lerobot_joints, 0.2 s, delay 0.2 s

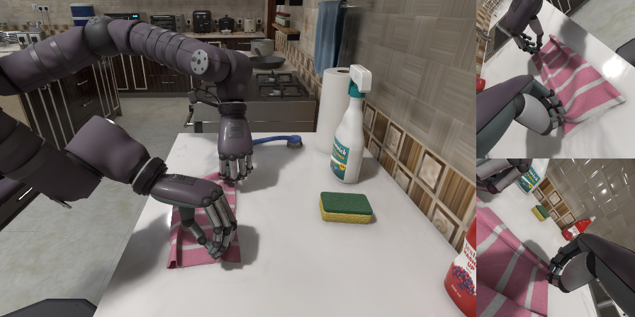R joints -5 37 4 121 -139 46 123, 670 -110 937, 31 -24 -92, 95 5 31, 0, tips 15 36 140, 21 48 141, 5 44 142, -13 43 136, -28 44 121. L joints 21 59 54 76 -48 67 -50, 682 126 936, -2 27 -96, -7 96 27, 0, tips 13 -36 140, 23 -43 141, 3 -46 142, -13 -42 136, -28 -44 121. Torso joints 537. Camera 713 -488 1306, -1 88 -47, 100 0 -1
{"right_j1.pos": -4.6, "right_j2.pos": 36.9, "right_j3.pos": 4.2, "right_j4.pos": 121.4, "right_j5.pos": -139.1, "right_j6.pos": 46.4, "right_j7.pos": 122.5, "right_grip.pos": 0, "right_thumb_x.pos": 15.3, "right_thumb_y.pos": 36.0, "right_thumb_z.pos": 140.3, "right_index_x.pos": 21.2, "right_index_y.pos": 48.4, "right_index_z.pos": 141.5, "right_middle_x.pos": 5.2, "right_middle_y.pos": 44.2, "right_middle_z.pos": 141.7, "right_ring_x.pos": -12.7, "right_ring_y.pos": 42.5, "right_ring_z.pos": 136.3, "right_little_x.pos": -27.9, "right_little_y.pos": 44.3, "right_little_z.pos": 120.7, "left_j1.pos": 20.7, "left_j2.pos": 59.1, "left_j3.pos": 54.3, "left_j4.pos": 75.6, "left_j5.pos": -47.8, "left_j6.pos": 67.1, "left_j7.pos": -49.7, "left_grip.pos": 0, "left_thumb_x.pos": 12.7, "left_thumb_y.pos": -35.6, "left_thumb_z.pos": 139.8, "left_index_x.pos": 22.6, "left_index_y.pos": -43.4, "left_index_z.pos": 141.0, "left_middle_x.pos": 2.9, "left_middle_y.pos": -46.2, "left_middle_z.pos": 141.8, "left_ring_x.pos": -12.7, "left_ring_y.pos": -42.0, "left_ring_z.pos": 136.3, "left_little_x.pos": -27.8, "left_little_y.pos": -44.4, "left_little_z.pos": 120.7, "t1.pos": 537.1}

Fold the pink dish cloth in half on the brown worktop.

{"right_j1.pos": -8.3, "right_j2.pos": 37.5, "right_j3.pos": 2.7, "right_j4.pos": 117.3, "right_j5.pos": -121.1, "right_j6.pos": 39.2, "right_j7.pos": 107.6, "right_grip.pos": 0, "right_thumb_x.pos": 19.3, "right_thumb_y.pos": 70.3, "right_thumb_z.pos": 124.4, "right_index_x.pos": 18.3, "right_index_y.pos": 28.8, "right_index_z.pos": 131.8, "right_middle_x.pos": 5.1, "right_middle_y.pos": 32.5, "right_middle_z.pos": 134.8, "right_ring_x.pos": -12.7, "right_ring_y.pos": 42.4, "right_ring_z.pos": 136.3, "right_little_x.pos": -27.9, "right_little_y.pos": 44.3, "right_little_z.pos": 120.7, "left_j1.pos": 27.1, "left_j2.pos": 61.4, "left_j3.pos": 59.8, "left_j4.pos": 76.5, "left_j5.pos": -45.1, "left_j6.pos": 64.1, "left_j7.pos": -54.7, "left_grip.pos": 0, "left_thumb_x.pos": 19.1, "left_thumb_y.pos": -68.5, "left_thumb_z.pos": 125.2, "left_index_x.pos": 18.0, "left_index_y.pos": -26.2, "left_index_z.pos": 131.8, "left_middle_x.pos": 4.3, "left_middle_y.pos": -33.7, "left_middle_z.pos": 135.2, "left_ring_x.pos": -12.7, "left_ring_y.pos": -42.0, "left_ring_z.pos": 136.3, "left_little_x.pos": -27.8, "left_little_y.pos": -44.3, "left_little_z.pos": 120.7, "t1.pos": 537.0}
